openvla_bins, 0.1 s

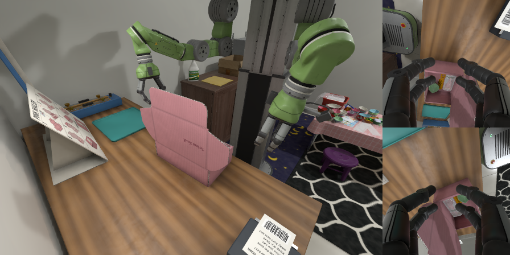R -164 -124 759, 14 92 37, 88 -28 37, 33, tips 19 -24 147, 18 24 147, -18 24 147, -18 -24 147. L 214 35 493, -17 76 62, -51 47 -72, 37, tips 18 26 146, 18 -27 146, -18 -27 147, -18 26 146. Base. Camera 1287, -1 -84 -54

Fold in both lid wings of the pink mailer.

118 133 121 126 116 120 75 128 127 128 128 129 128 128 129 128 128 127 128 117 133 122 129 132 131 75 128 128 128 128 128 128 128 128 128 128 128 128 128 128 128
